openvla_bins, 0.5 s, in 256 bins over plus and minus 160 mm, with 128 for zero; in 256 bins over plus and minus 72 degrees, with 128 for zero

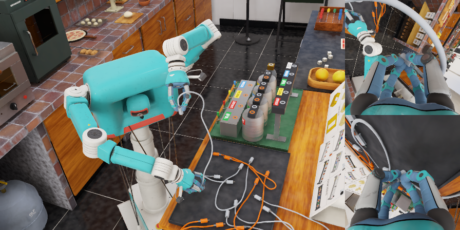R 114 291 1419, 71 42 56, -40 -42 82, 5, tips 0 -13 121, 4 0 116, 0 6 116, -15 0 122. L 23 -23 1179, 6 99 -12, 74 -12 -67, 5, tips 0 17 123, 6 0 117, 0 -1 117, -10 0 122. Base. Camera 1138, -11 -80 -59

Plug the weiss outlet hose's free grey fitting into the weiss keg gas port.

95 52 127 116 130 141 0 128 128 128 128 128 128 128 128 128 128 128 128 154 161 123 128 127 127 0 128 128 128 128 128 128 128 128 128 128 128 128 128 128 128
